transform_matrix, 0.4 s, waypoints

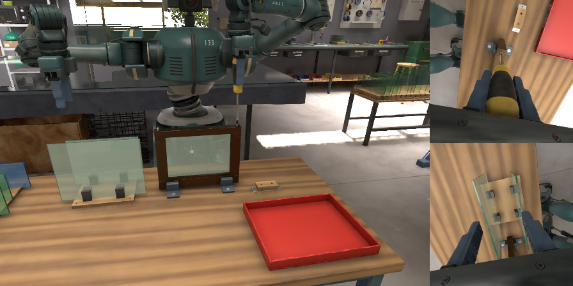R 373 -386 1072, 0 0 -100, -100 1 0, 57. L 393 104 1120, 0 2 -100, 100 -1 0, 29. Base. Camera 1179 -109 1279, -90 16 -41, 18 98 1
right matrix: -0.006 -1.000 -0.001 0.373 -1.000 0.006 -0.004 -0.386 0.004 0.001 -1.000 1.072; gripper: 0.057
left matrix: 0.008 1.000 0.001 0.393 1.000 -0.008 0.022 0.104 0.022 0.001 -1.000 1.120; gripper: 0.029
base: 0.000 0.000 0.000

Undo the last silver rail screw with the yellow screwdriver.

right matrix: -0.006 -1.000 -0.002 0.373 -1.000 0.006 -0.004 -0.386 0.004 0.002 -1.000 1.072
left matrix: -0.780 0.626 -0.003 0.395 0.626 0.780 0.013 0.105 0.011 0.008 -1.000 1.118; gripper: 0.001
